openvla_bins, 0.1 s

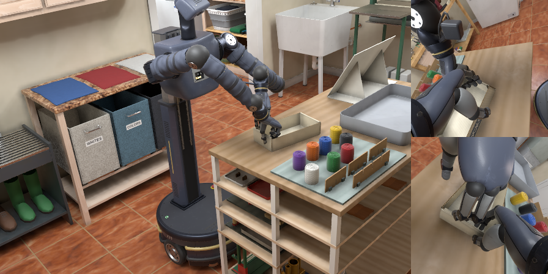R 281 15 1976, -3 92 39, 88 -16 45, 17, tips 16 31 124, 24 62 125, 7 63 124, -10 43 56, -22 42 51. L 246 -70 2044, 9 84 53, 10 -54 83, 64, tips 15 -7 124, 23 -85 125, 6 -87 125, -10 -40 66, -22 -39 59. Base. Camera 973, -9 -89 -45

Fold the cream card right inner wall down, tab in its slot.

128 128 128 128 128 128 1 128 128 128 127 127 128 128 128 128 128 128 128 128 128 128 129 130 131 128 128 128 171 128 128 128 128 128 128 128 128 128 128 128 128 128 128 128 128 128 128
